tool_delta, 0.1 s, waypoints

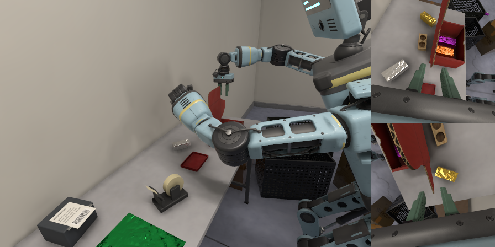R 211 330 1148, 1 100 0, -87 1 50, 31. L 38 350 842, 36 71 60, 86 0 -51, 31. Base. Camera 565, -3 41 91, 100 7 0

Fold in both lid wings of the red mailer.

R501499505500500500500 L498500506500500500500
